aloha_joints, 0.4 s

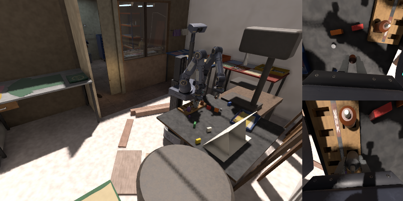R joints -32 33 -42 144 6 9 -94, 266 -218 866, 0 0 -100, 99 -12 0, 36. L joints -49 45 -19 107 -6 41 -56, 383 -12 926, 0 0 -100, -100 7 0, 20. Torso joints 546. Base. Camera 989 -1538 1759, -64 58 -51, 67 74 0
[-0.847, 0.782, -0.326, 1.863, -0.097, 0.722, -0.976, 0.18, -0.567, 0.569, -0.730, 2.505, 0.106, 0.162, -1.632, 0.33, 0.546, 0.000, 0.000, 0.000]

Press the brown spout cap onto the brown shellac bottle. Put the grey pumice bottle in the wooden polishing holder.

[-0.847, 0.781, -0.326, 1.864, -0.097, 0.722, -0.976, 0.13, -0.508, 0.602, -0.678, 2.504, 0.114, 0.116, -1.639, 0.28, 0.546, 0.000, 0.000, 0.000]
